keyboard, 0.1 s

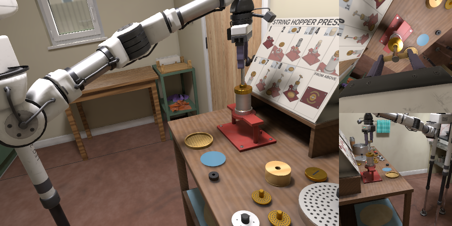R 222 184 763, 0 100 0, -44 0 -90, 63. Base. Camera 467, -6 40 92, 99 15 0

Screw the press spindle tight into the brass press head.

> s1 e11 x10
